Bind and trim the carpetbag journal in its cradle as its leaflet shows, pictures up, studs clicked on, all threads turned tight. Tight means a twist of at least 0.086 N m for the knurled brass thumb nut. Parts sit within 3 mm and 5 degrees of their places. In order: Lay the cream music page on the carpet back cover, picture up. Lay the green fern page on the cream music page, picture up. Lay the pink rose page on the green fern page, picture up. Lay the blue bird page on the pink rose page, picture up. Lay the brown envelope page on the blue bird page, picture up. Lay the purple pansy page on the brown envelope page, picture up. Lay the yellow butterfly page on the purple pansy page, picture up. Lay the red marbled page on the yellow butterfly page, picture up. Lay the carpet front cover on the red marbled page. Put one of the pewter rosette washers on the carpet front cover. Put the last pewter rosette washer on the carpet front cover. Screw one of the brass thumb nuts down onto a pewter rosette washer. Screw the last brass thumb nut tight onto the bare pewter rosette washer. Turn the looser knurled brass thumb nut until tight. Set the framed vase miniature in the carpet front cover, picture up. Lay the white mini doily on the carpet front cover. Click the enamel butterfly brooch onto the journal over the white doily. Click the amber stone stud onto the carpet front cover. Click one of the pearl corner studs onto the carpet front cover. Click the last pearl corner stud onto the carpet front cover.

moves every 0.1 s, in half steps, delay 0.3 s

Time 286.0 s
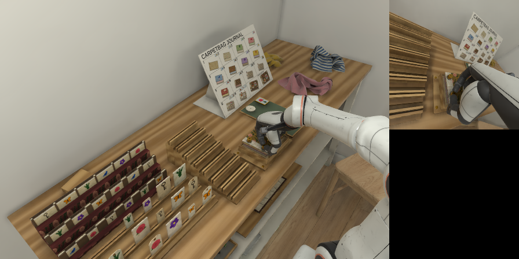C540 R559690449500600499477501597000t525552654i526582657m509564589r486560579l469559573e585590323

R500500496500540500500
R500500496500540498500
R500500496500542498500
R500500496500546498500
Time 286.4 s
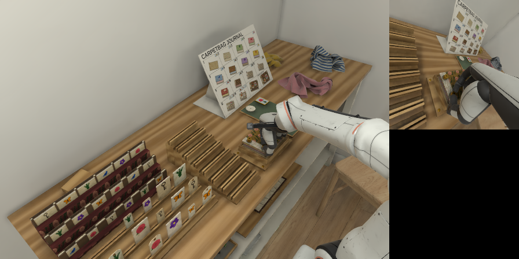C540 R559690449499600500506500600000t525552654i526582657m509564589r486560579l469559573e587590322

R498500496500562498500
R498500498498578498500
R498500498498588498500
R498500498498596498500
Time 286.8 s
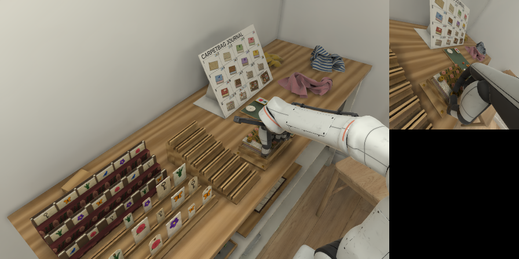C540 R559690448499600500540500592000t525552654i526582657m509564589r486560579l469559573e587590325

R496500498498602498500
R496500500496602498500
R496500500496604500500
R496502500496604500500
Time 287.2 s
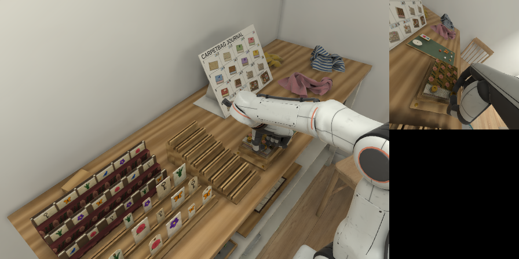C540 R558690448499600502589500546000t525551654i526581657m509564589r486560579l469559573e580590340

R498502502496602500500
R498502502498600502500
R498500502498600502500
R498500502498604502500
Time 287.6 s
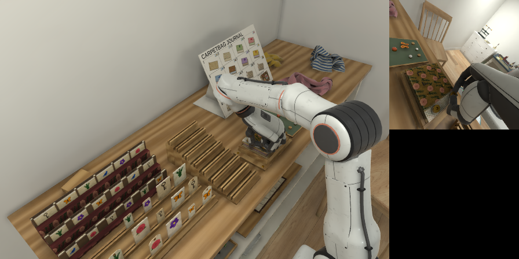C540 R557690448501600501595500469000t525551654i526581657m509564589r486560579l469559573e569595361

R500500504498602504500
R502500504500602504500
R502498504500600502500
R504498502500594502500
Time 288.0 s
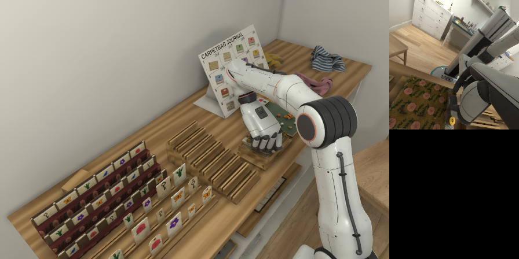C540 R557690449501600501546500411000t525551654i526581657m509564589r486560579l469559573e567603378

R504498502502584504500
R504498502504566504500
R502498502502544504500
R502498500502520504500
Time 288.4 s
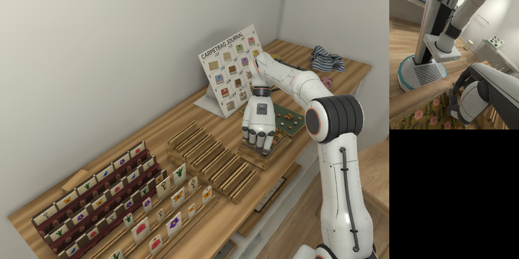C540 R557690449502600499475500403000t524551654i526582657m509564589r486560579l469559573e574605384

R502498500
hold
hold
R502498500502498502500t501504498i501495497
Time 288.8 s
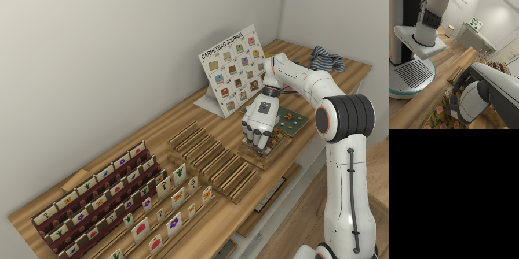C540 R557690450501600499449500414000t524551654i526582657m509564589r486560579l469559573e578603381

R502498500502496502500t500499500i500499500
R502496500i500501500
R500496500500492500500t500498500i500501500
R500496498500474500500t500498500i500502499
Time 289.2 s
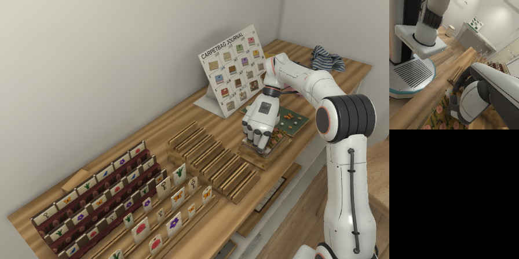C540 R557690450500600500450500413001t524551654i526582657m509564589r486560579l469559573e578603381

R500496498500454500500t500497500i500502499
R498496496500432500500t500497500i499504499m500499506r500500504l500499502
R498498496500416498500t500497500m500499508r500498505l501497508
R499500494500404498500i499502500m500499508r500497510l500499506
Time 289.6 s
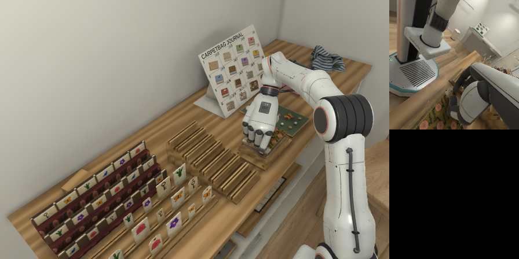C540 R557689450500600500463500407004t524549654i526585657m509564589r486560579l469559573e578603382

R499500494498400498500m500500508l500499503
R499500494498398496500m500499508r500500505l501500502
R500500496500396496500m500500503r500500503l501500502
R503498494500398496500m499500503r500500503l501500502
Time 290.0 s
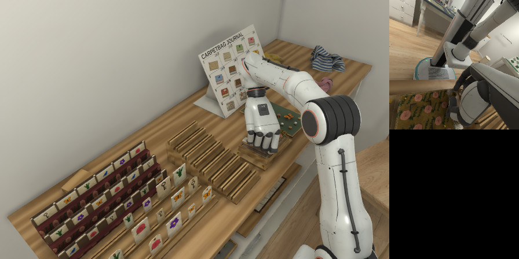C540 R557689449498600501527501404009t524546654i525588656m509562598r486558588l469557579e571604382

R503496494500398498500r500500503l500500502
R502496496500398498500m500500503r500500502l500500502
R504498496500398498500l500500502
R504498496502396498500i500499500m500500501
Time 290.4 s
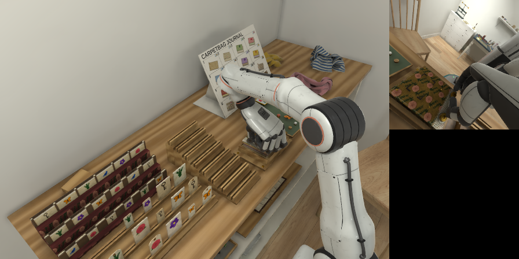C540 R557689448499600500587501451009t524545654i525589657m509562603r486557592l469557581e567599371

R504496496502396500500l501499501
R504496498502396500500l501499501
R504498498502398500500
R502498498502408502500
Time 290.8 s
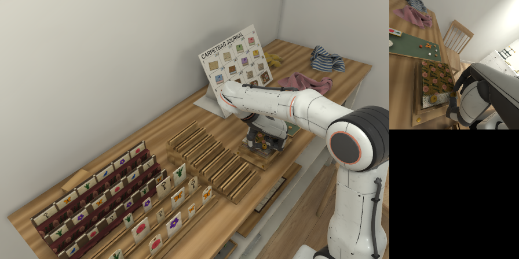C540 R558689448500600499597500526009t524545654i525589657m509562605r486557594l469557583e573592352

R502498498504418502500
R502498498504428502500
R502498500504440502500
R502496502502454502500
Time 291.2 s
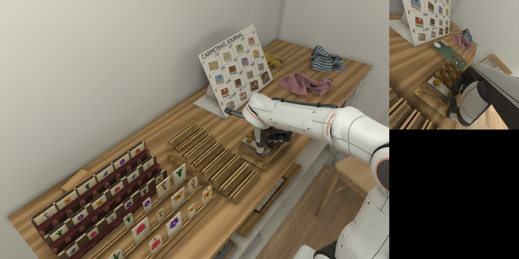C540 R559689448501600498554501584009t524545654i525588657m509562605r486557594l470556584e584589333

R502498500502460502500
R500498500502460502500
R500498500502462502500
R502498502502462502500
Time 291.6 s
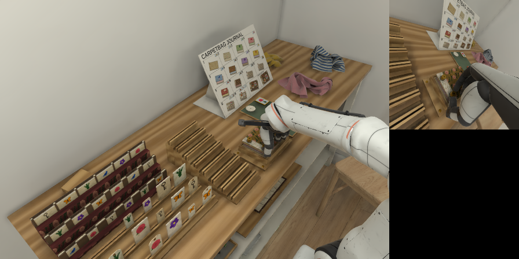C540 R559689449501600499514501599009t524545654i525588657m509562605r486557594l470556584e587590323

R502498502502464502500
R502498502500464502500
R500500500500464502500
R500500502500464504500
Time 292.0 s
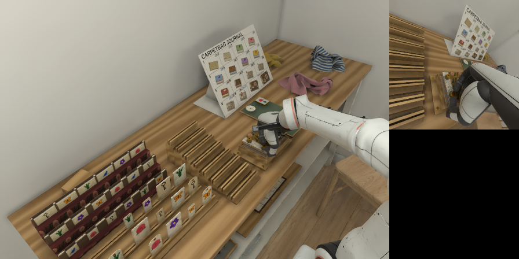C540 R559689449501600500484500599009t524545654i525588657m509562605r486557594l470556584e586590321

R500500502500462504500
R500498502500458502500
R500498502500454502500
R500498502500452502500
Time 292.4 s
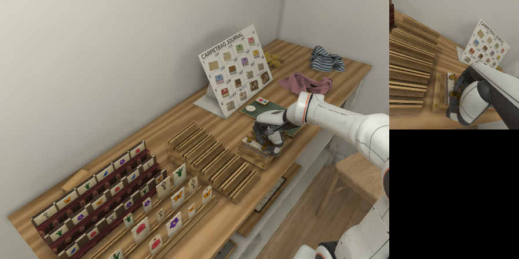C540 R559689449501600500458501591009t524545654i525588657m509562605r486557594l470556584e584590324

R500500502500450502500
R500502502498440502500
R498502502498430502500
R498502502498420502500
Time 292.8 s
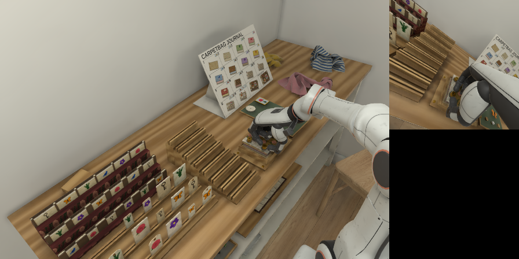C540 R559689450501600501429500570009t524545654i525588657m509562605r486557594l470556584e583589331

R498502502496412502500
R498502502496414500500
R498504502496430500500
R498502500496452500500
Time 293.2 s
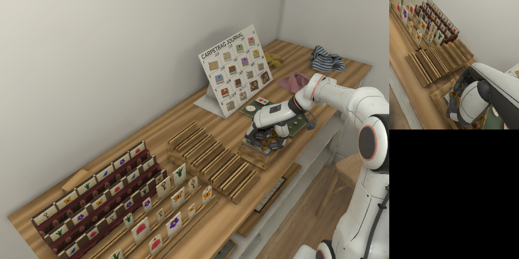C540 R558689450501600502402500521009t524545654i525588657m509562605r486557594l470556584e584590347

R498502498496476500500
hold
R500500498
hold
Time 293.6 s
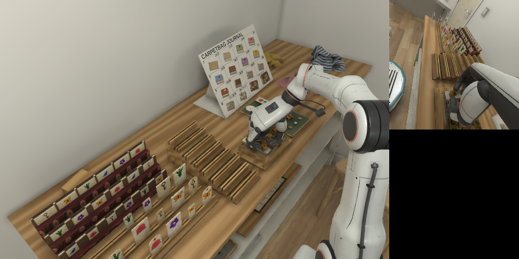C540 R558690450500600502403501475009t524545654i525588657m509562605r486557594l470556584e585594363

Rt500504501i500495500
hold
R500498498500502500500t500504500i501495500
R500498496t500503500i501494500
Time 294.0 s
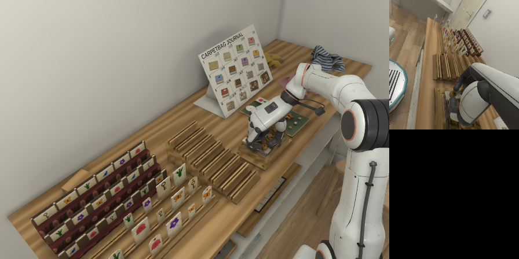C540 R558690450500600501403500474008t524545654i525588657m509562605r486557594l470556584e584595365

R502498496500502500500t500503499i500499499
Rt500499500
R502500498500502500500t501501498i501495497m500500499r500500499
R500500498500504500500t501505497i502491496m500500496r500500496l500501497
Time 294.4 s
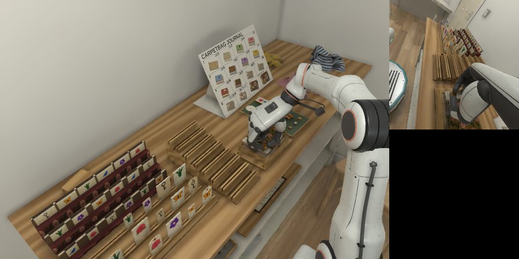C540 R558690450500600500403500475001t524550655i526583658m509561605r486557594l470556584e584595365

R500498498500512500500t501509496i502488495m500499495l501500496
R502498498500530500500m500500495r500500496l501501496
R504498498500552502500i501489495m500500495r500500496l501501497
R504498498502576500500t501508497m500500496r500500496l501501497
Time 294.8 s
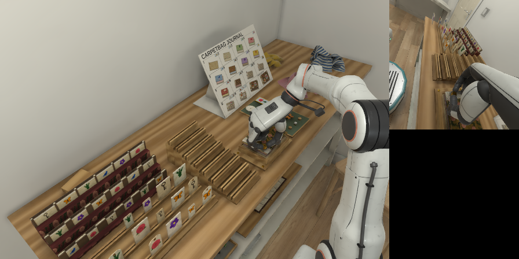C540 R558690450500600500402500478000t525551654i526582656m509562603r486557591l470556582e584595364

R506498497502590500500m500500496r500501496l500501497
R506498497504586500500m500500496r500501496l500501497
R504498496504578498500i502489495m500500496r499501496l500501497
R505498494504570498500m500500496r499501496l500501497
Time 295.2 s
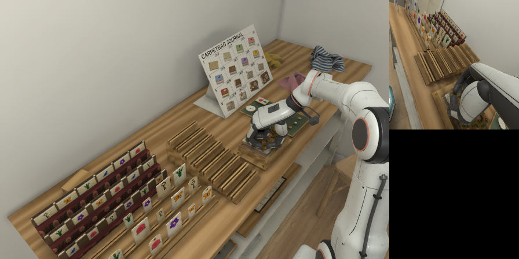C540 R558690450501600499403501523000t524551654i526582657m509561597r486557587l470557578e585592354

R505498494504556500500
R504500496504548500500m500501497r500502498l500501498
R502500496502546498500
R503500494502546498500m500502498r500502498
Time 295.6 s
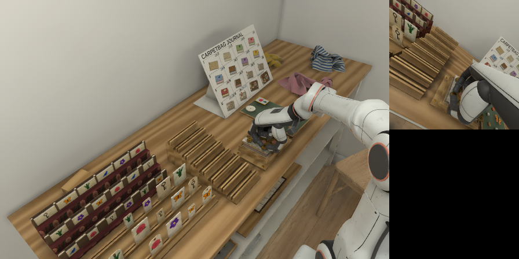C540 R559690450500600499430501572000t525551654i526582657m509562592r486558582l469559574e583589335

R502500496502542498500
R502500496500538498500
R500500496500536498500
R500502496502534498500
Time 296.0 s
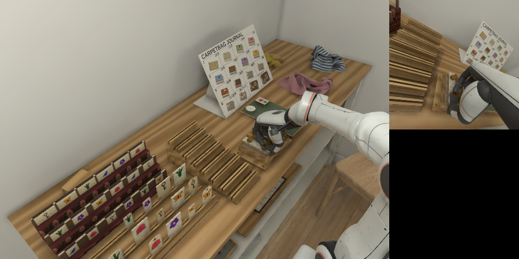C540 R559690449499600500460500592000t525552654i525582657m509563589r486560580l469560572e584590325

R500502496500534498500
R501500494500536500500
R500500496500540500500
R500502496500540498500
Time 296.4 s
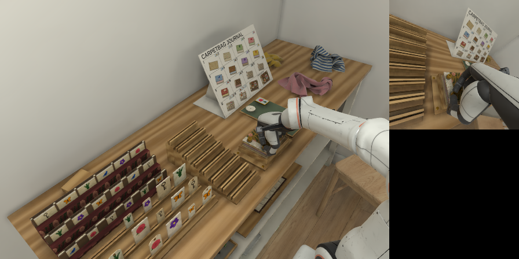C540 R559690449500600500486500599000t525551654i526582657m509564589r486561580l469560572e586590321

R500502496500540498500
R500500496500542498500
R500500496498550498500
R498502496498566498500
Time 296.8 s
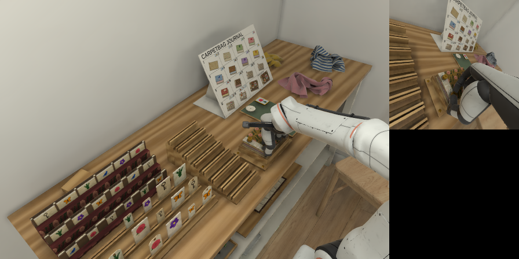C540 R559690449499600500515500599000t525552654i526582657m509564589r486561580l469560572e587590322

R498502496500582498500
R496502496498594498500
R496500498498600498500
R496502498498602498500
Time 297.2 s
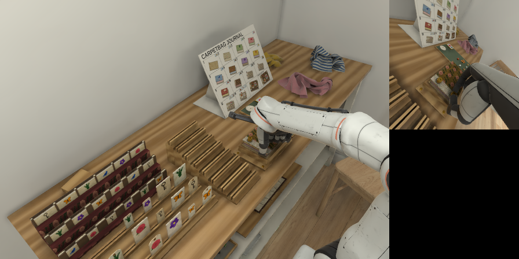C540 R559690448499600501556500583000t525551654i526582657m509564589r486561580l469560572e586590328

R496502498496602500500
R496500500496600500500
R496500500496602500500
R496500500498602500500
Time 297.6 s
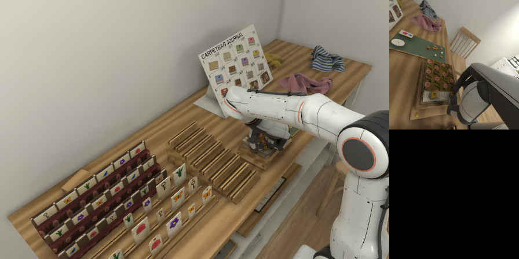C540 R558690448500600502598500521000t525551654i526581657m509564589r486561580l469560572e576591347

R496500502498604500500
R498500502498602502500
R500500502498602502500
R500500502500602502500
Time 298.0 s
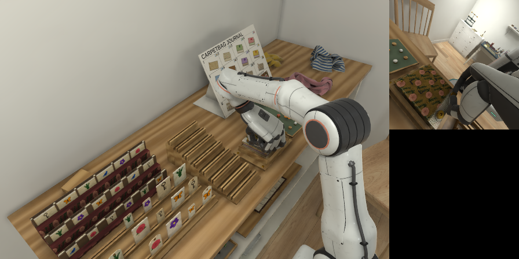C540 R557690448501600501585500447000t525551654i526581657m509564589r486561580l469560572e567597367

R500500504500602502500
R502498502500600504500
R504498502500594504500
R504498502502578504500
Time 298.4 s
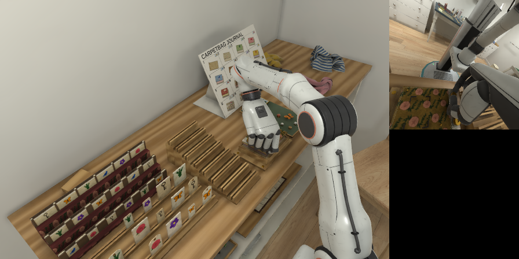C540 R557690449502600501522500403000t524551654i526581657m509564589r486561580l469560572e569604381

R502498500502562504500
R502498500502536502500
hold
hold
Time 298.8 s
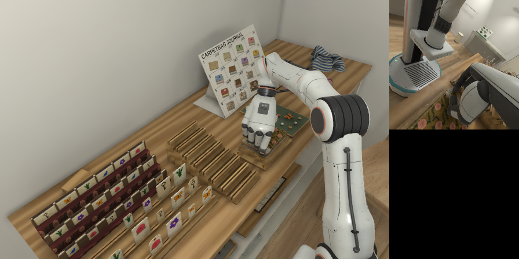C540 R557690449501600499459500409000t524551654i526581657m509564589r486561580l469560572e576604383

Rt501507497i502491495
R502498500502498502500t501503499i501496498
R502496500502496502500t500499500i500501500
R502496498500492500500
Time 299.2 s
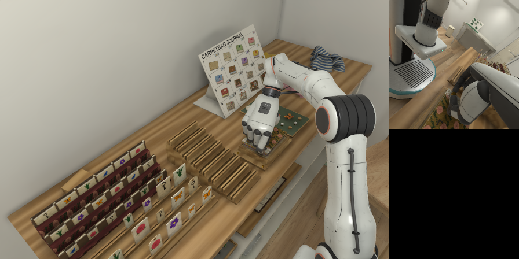C540 R557690449501600499450500414000t524551654i526581657m509564589r486561580l469560572e578603381

R500494498500476500500t500498500i500501500
R498494498500454500500t500497500i500501499
R498498498500432500500t500495500i499504499m500500501r500500501l500500501
R498500496500414498500t500497500i499506499m500499508r500496504l500500504
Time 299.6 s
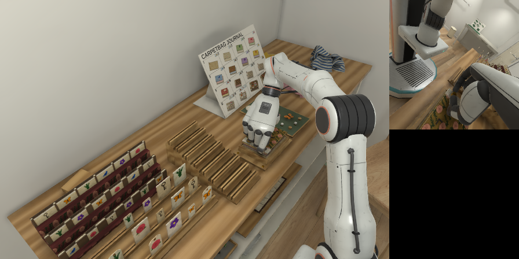C540 R557690449500600500455500411003t524550654i525583658m509564589r486561580l469560572e578603381

R499500494500404498500i499504499m500497510r500497509l501497507
R499500494498400498500i500501500m500498511r500499506l501497508
R501500494498398496500m500500508r500500504
R501498494500398496500m500500503r500500503
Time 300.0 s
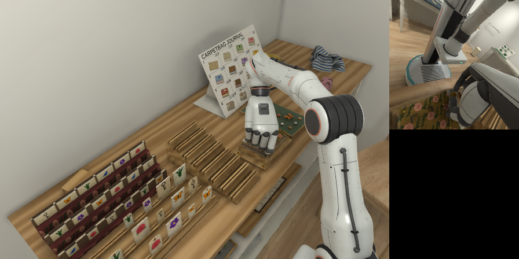C540 R557689449499600501508501400009t524545654i525588657m509563593r486558582l469559575e573604383

R501498494500398496500m500500503l500500502
R502498496500396498500m500500503r500500503l500500502
R502496496500398498500r500500503
R504496496500398498500r500500503l501499501
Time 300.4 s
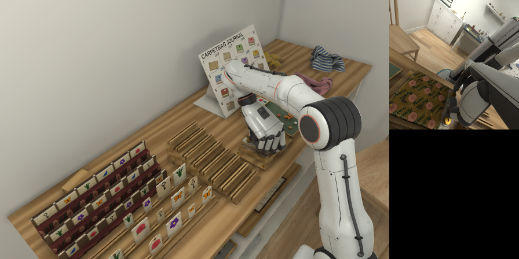C540 R557689448499600500575501434008t524545654i525589657m509561602r486557589l469556582e567601375

R504498496502398498500l501499501
R504498496502396500500l501499501
R502496498502398500500
R502496498502398500500
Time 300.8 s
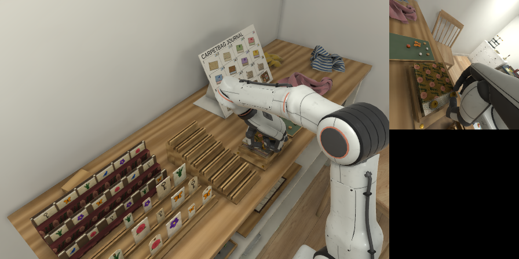C540 R558690448500600499600500507008t524545654i525589657m509561605r486557593l469556584e571593358

R502498498504406502500
R502498498504418502500
R502498500504428502500
R502496500504442502500
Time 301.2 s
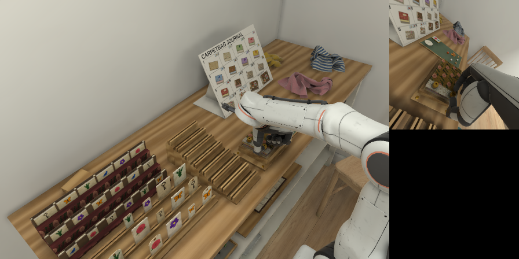C540 R559689448501600498566501575008t524545654i525589657m509561605r486557593l470555584e582589337

R502496500502454502500
R502498500502460502500
R500498502502462502500
R500498500502462502500
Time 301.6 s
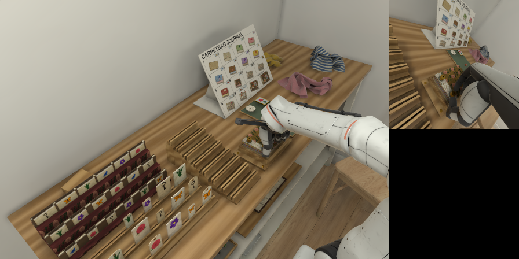C540 R559689448501600499522501598008t524545654i525589657m509561605r486557593l470555584e587590324

R502498500502462502500
R502498502502462502500
R500500502500464502500
R500500502500464502500
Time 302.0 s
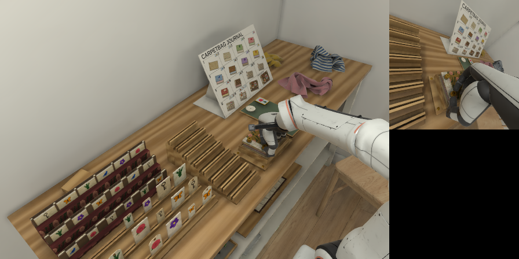C540 R559689448501600500492501600008t524545654i525589657m509561605r486557593l470555584e587590321

R500498502500464502500
R500498502500462502500
R500500502500458504500
R500500502500454504500
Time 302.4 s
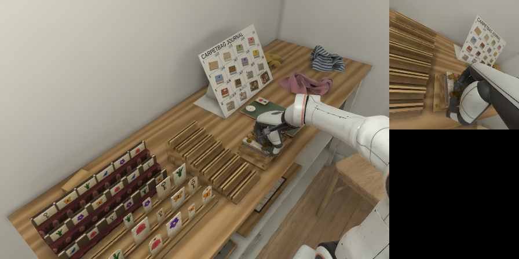C540 R559689449501600500464501593008t524545654i525589657m509561605r486557593l470555584e585590323

R500498502500454502500
R500500502500450502500
R500500502498440502500
R498502502498430502500
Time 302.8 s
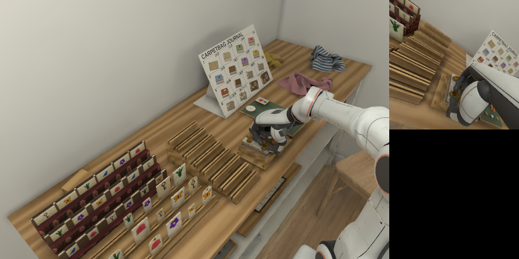C540 R559689449501600500436500577008t524545654i525589657m509561605r486557593l470555584e584589329

R498502502498420502500
R498502502498412502500
R498502502496414502500
R498502502496428500500
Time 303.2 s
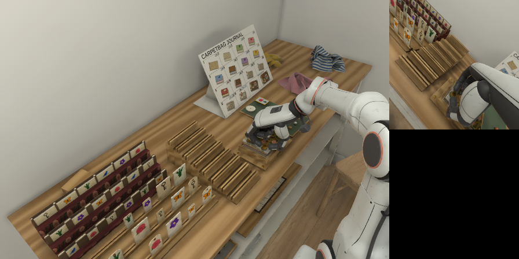C540 R559689450501600501407500538008t524545654i525589657m509561605r486557593l470555584e584590342

R498502502496450500500
R498502500496478500500
hold
hold
